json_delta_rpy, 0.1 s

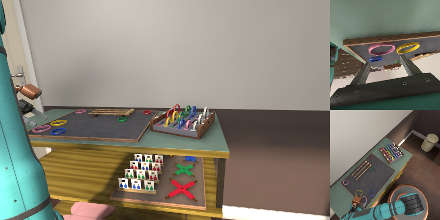R 547 188 54, -4 -79 -62, 100 -5 0, 83. Camera -341 -292 314, 95 -13 -27, -14 -99 -3

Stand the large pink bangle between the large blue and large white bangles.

{"arm": {"position": {"x": 0.0, "y": -0.1, "z": 0.0}}}
